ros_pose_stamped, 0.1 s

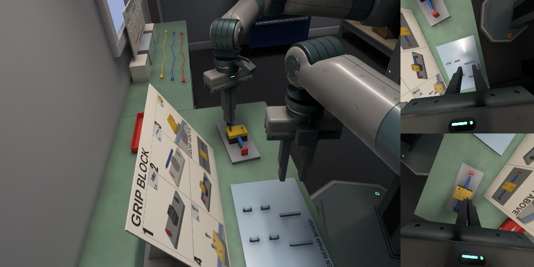R 598 115 100, 0 0 -100, 78 63 0, 4. L 427 362 142, 0 0 -100, -99 -15 0, 30. Base. Camera 498 778 597, 22 -74 -64, -97 -21 -9
right_pose: {position: {x: 0.5985, y: 0.1149, z: 0.0997}, orientation: {x: -0.430, y: -0.903, z: 0.001, w: 0.001}}
right_gripper: {position: 0.0035}
left_pose: {position: {x: 0.4271, y: 0.3616, z: 0.1418}, orientation: {x: -0.758, y: 0.653, z: -0.002, w: 0.001}}
left_gripper: {position: 0.0302}
base: {forward: 0.0000, left: 0.0000, turn_left: 0.000}

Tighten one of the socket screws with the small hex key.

right_pose: {position: {x: 0.5981, y: 0.1143, z: 0.0986}, orientation: {x: -0.470, y: -0.882, z: 0.001, w: 0.001}}
right_gripper: {position: 0.0005}
left_pose: {position: {x: 0.4274, y: 0.3618, z: 0.1416}, orientation: {x: -0.758, y: 0.653, z: -0.002, w: 0.001}}
